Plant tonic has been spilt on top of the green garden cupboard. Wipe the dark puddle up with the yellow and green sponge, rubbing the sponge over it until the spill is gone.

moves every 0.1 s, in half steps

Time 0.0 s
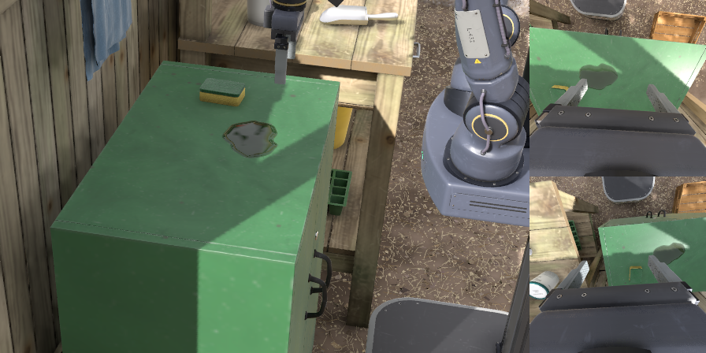C532 R543665726500600500482500402110e617611753 L517683648500600500482500402110e586612613

R502498500 L502498500
L500502506
L496506516500500500497
L487514534
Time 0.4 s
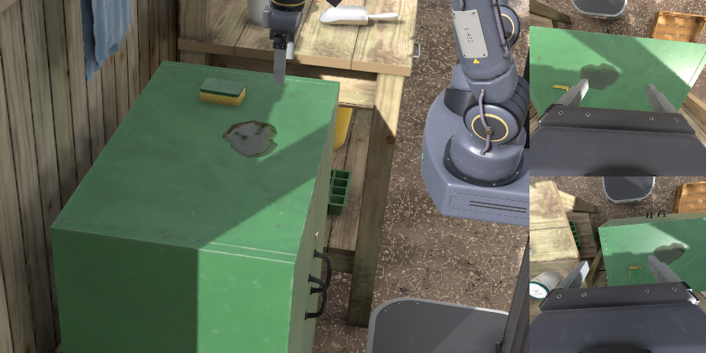C532 R543665726500600500482500402110e617611753 L516684650500600500482500402107e585612614

L477524554500502502497
L469532574500502504500
L463538589500502504497
L459540595502502504500
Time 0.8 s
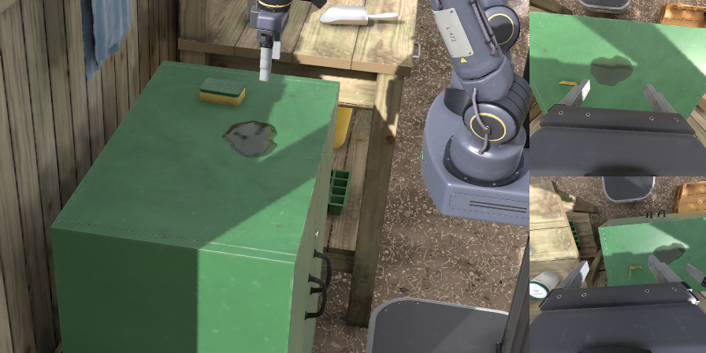C532 R543665726500600500482500402110e617611753 L509691666498600500481500402101e576616622

L459542595502502504497
L461540591
L461540591500502504497
L459542595
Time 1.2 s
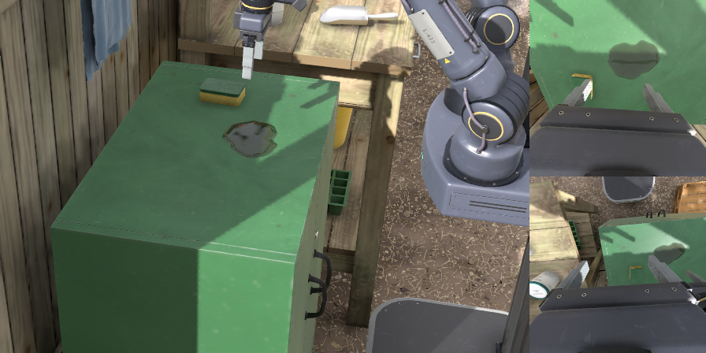C532 R543665726500600500482500402110e617611753 L501699682497600501480500402095e565624636

L459542595502502504500
L459540593502502504500
L459540593502502504495
L463538587500502504500
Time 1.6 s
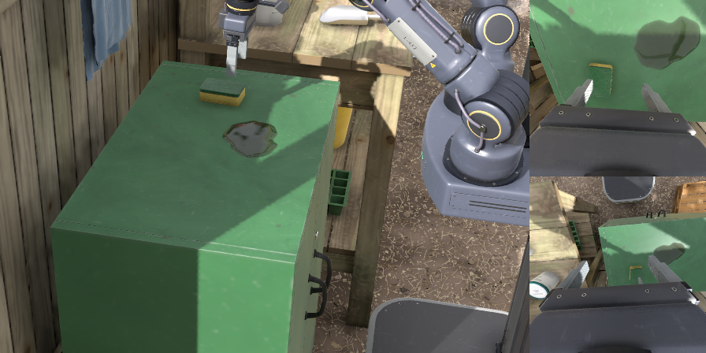C532 R543665726500600500482500402110e617611753 L493708702495600501479500402090e556638652

L465536581500502504500
L473526560
L483516538502502502500
L492506518
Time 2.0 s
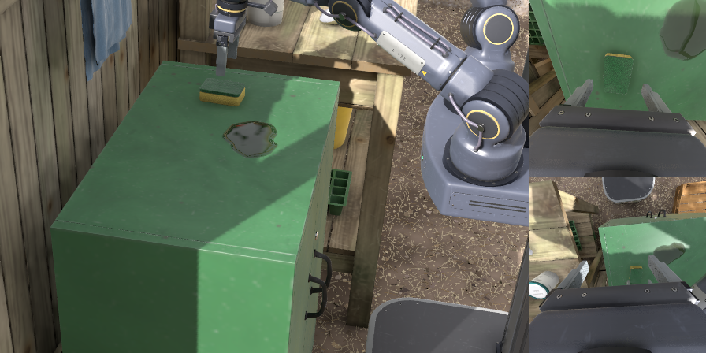C532 R543665726500600500482500402110e617611753 L486714715494600501477500403090e552653665

L498502506
hold
L502498500
hold
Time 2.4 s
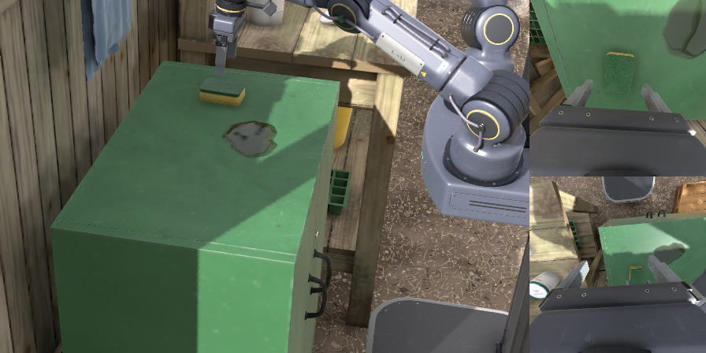C532 R543665726500600500482500402110e617611753 L486714716494600502477500403090e552655667

L502498498
hold
hold
hold
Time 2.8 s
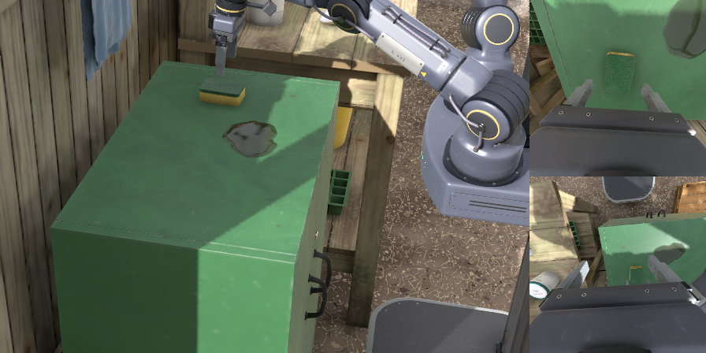C532 R543665726500600500482500402110e617611753 L486714716494600502477500403090e552655667

L504498496
hold
L504496496
hold
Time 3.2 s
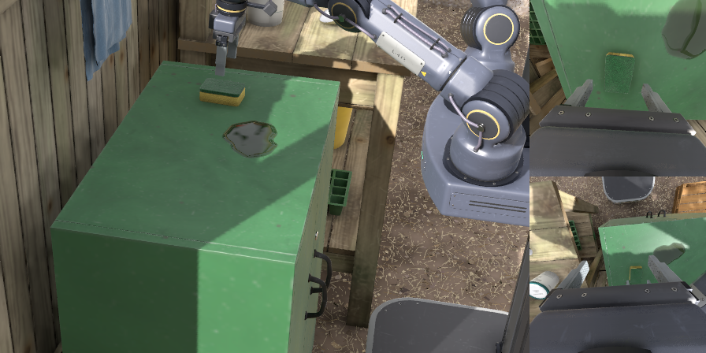C532 R543665726500600500482500402110e617611753 L486714716494600502477500403090e552654666

hold
L502508498
L500520498
L500538496
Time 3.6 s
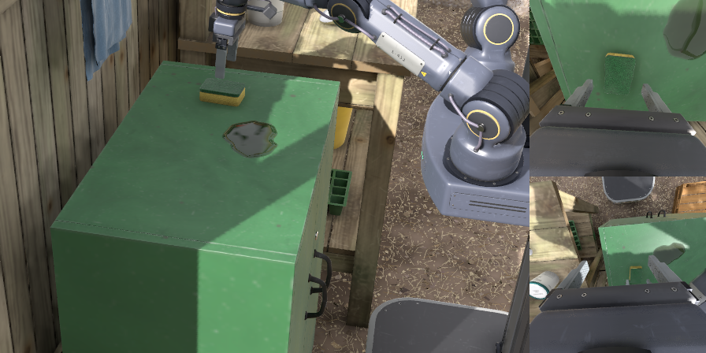C532 R543665726500600500482500402110e617611753 L486717716493600502477500403090e552655666

L498554496
L498562496
L498560498
L498546498
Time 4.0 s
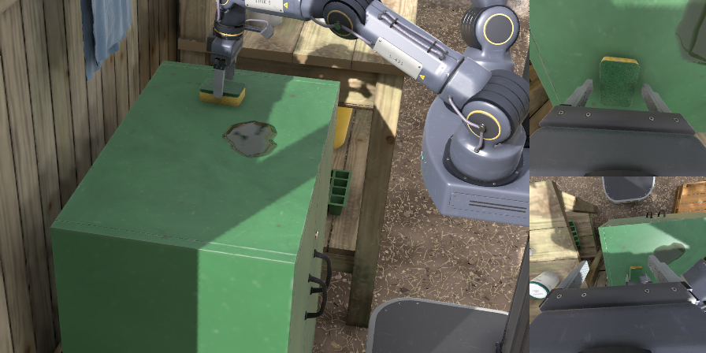C532 R543665726500600500482500402110e617611753 L485729716494600501477500403090e550658666

L500528498
L502512498
L502502498
hold
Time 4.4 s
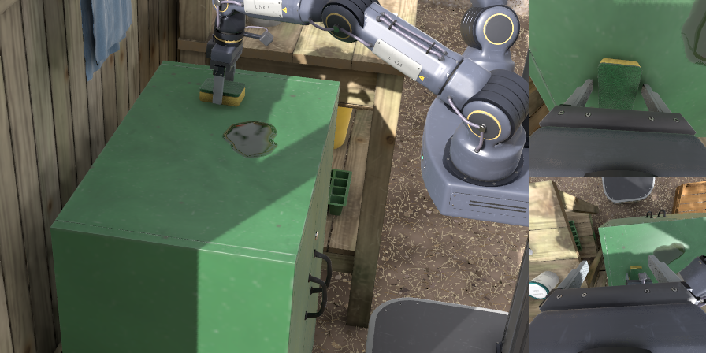C532 R543665726500600500482500402110e617611753 L485732716494600502477500403090e549660666

L502498498500500500460
L502498498500500500460
L502498498500500500460
L502498498500500502460
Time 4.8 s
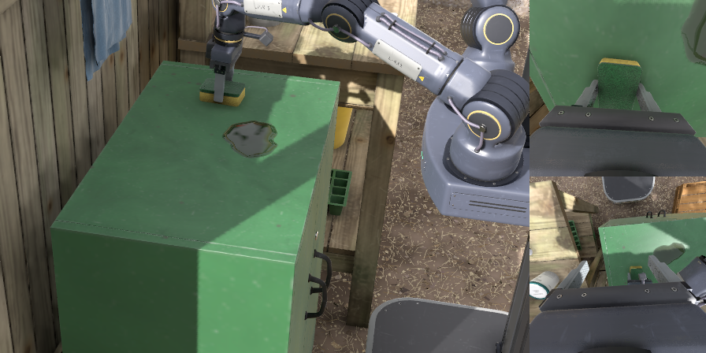C532 R543665726500600500482500402110e617611753 L485732715494600501477500403061e549660666

L502498498500500502470
hold
hold
hold
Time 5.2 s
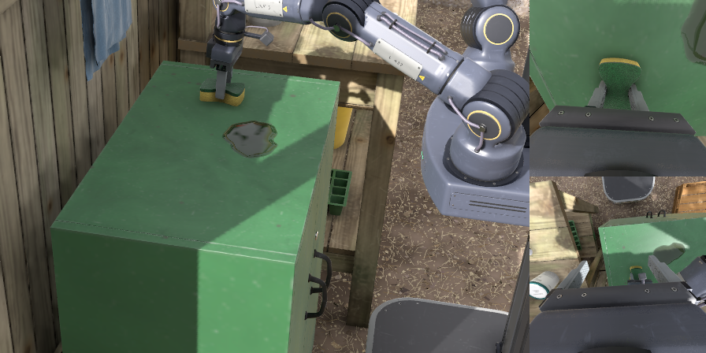C532 R543665726500600500482500402110e617611753 L485732715493600501477500403039e550659666

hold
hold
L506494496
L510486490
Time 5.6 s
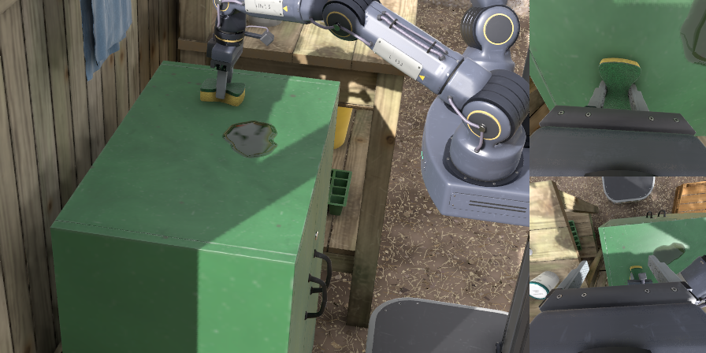C532 R543665726500600500482500402110e617611753 L485731715493600501477500403039e550659666

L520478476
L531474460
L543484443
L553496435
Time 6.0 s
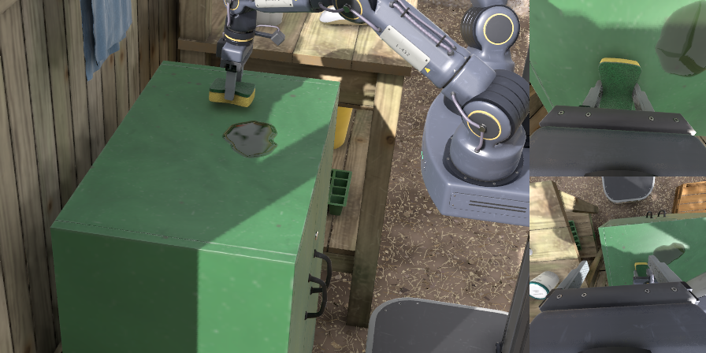C532 R544665726500600500482500402110e617611753 L492728707492600501477500403054e552646658

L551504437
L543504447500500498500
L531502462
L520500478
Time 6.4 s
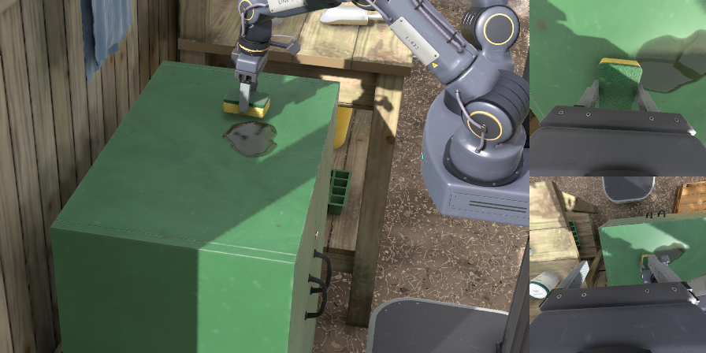C532 R543665726500600500482500402110e617611753 L500729697493600502477500403063e556636649

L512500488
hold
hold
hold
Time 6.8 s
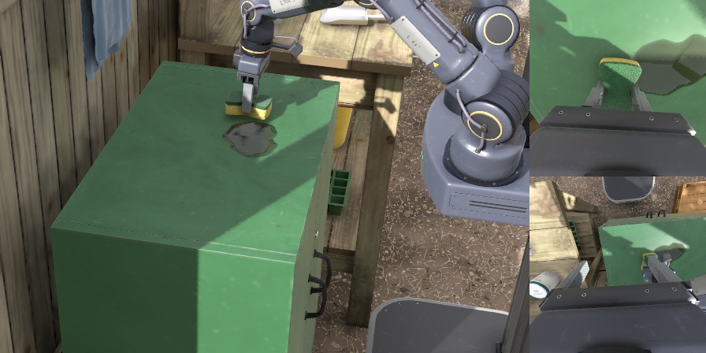C532 R543665726500600500482500402110e617611753 L501729696493600501477500403041e557635648

hold
hold
L500498502
hold
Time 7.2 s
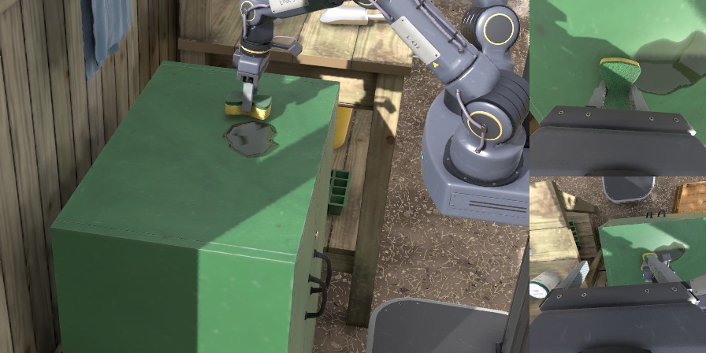C532 R543665726500600500482500402110e617611753 L500729697493600501477500403039e557635649

hold
hold
L502508496
L500518488
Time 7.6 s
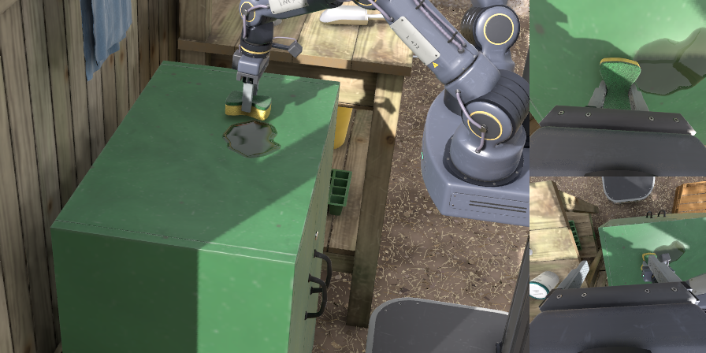C532 R543665726500600500482500402110e617611753 L500730696493600501477500403039e557635649

L493520464
L487514438
L483508418
L481506406
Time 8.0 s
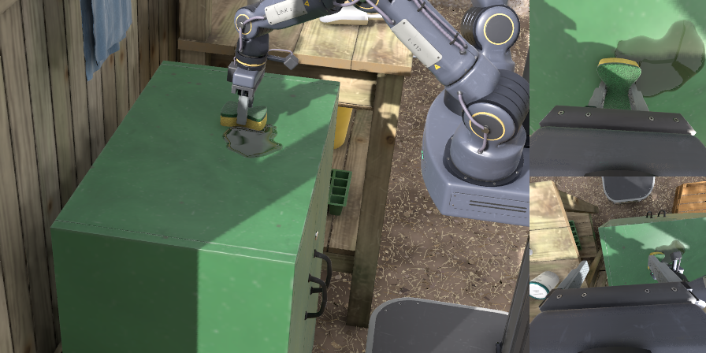C532 R544665726500600500482500402110e617611753 L498732687493600502477500403039e555635643

R502500498 L478504400
L478504400e493498438
L480502402
L480502402
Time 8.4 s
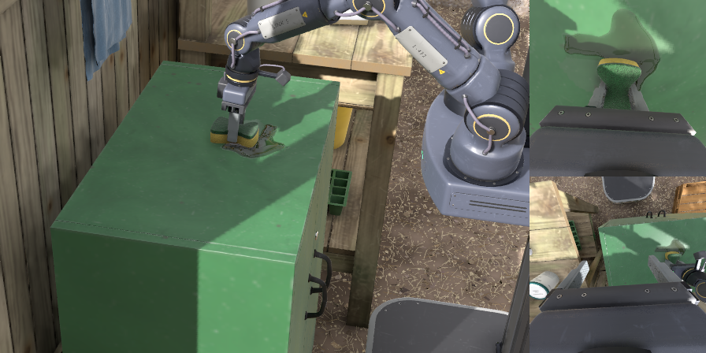C532 R543665726500600500482500402110e617610753 L493732665493600502477500403039e555634631

L489502406
L503502410
L535502427
L567502453
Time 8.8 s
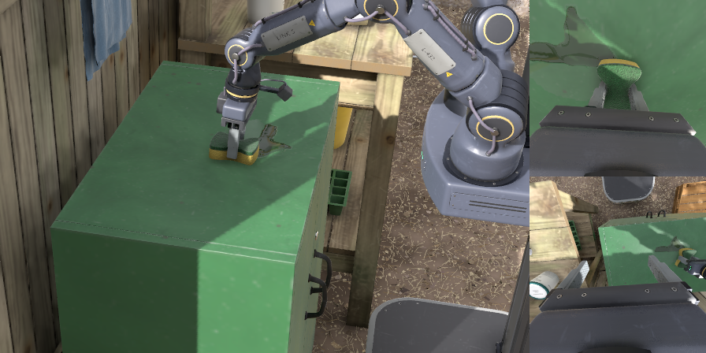C532 R543665726500600500482500402110e617610753 L494733651493600502477500403039e558631621

L586502485
L582502515
L563502551
L539502577
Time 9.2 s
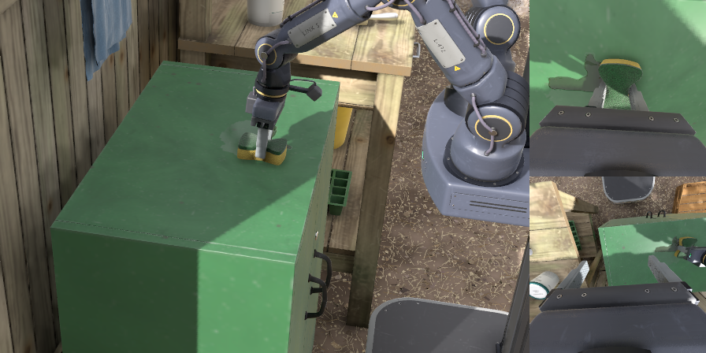C532 R544665725500600500482500402110e617610753 L508732652493600501477500403039e565624621

L529502594
L526502598
L525502596
L525502594
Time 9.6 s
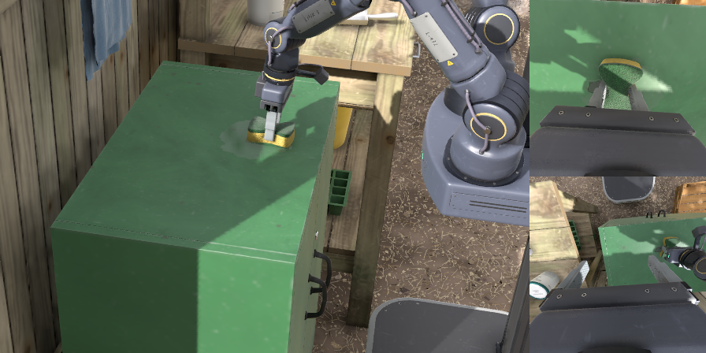C532 R543665726500600500482500402110e617611753 L514733673493600501477499403039e564624631

L525502590
L523500582
L519502564
L513502540
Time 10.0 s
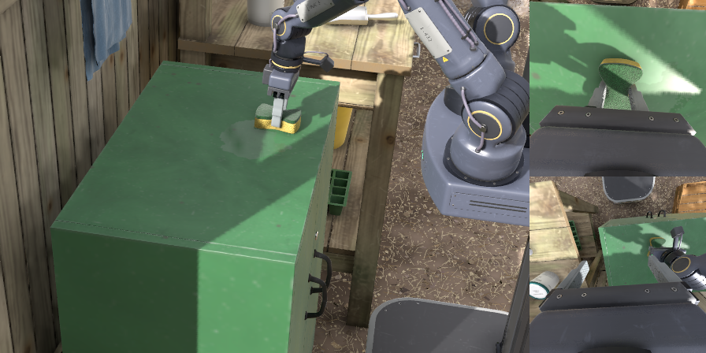C532 R544665726500600500482500402110e617610753 L517733687493600501477499403039e564626641

L506502522
hold
hold
L504502502
